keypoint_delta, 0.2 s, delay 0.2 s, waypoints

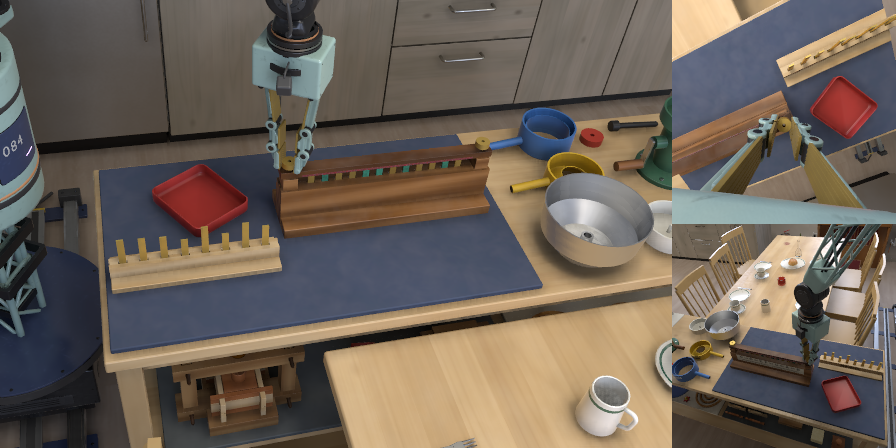R -15 918 1117, 0 100 0, -95 0 30, 25. Base. Camera 1081, 5 69 72, 100 -8 0

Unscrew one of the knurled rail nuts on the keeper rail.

R499499499476500521524500479 B500500500
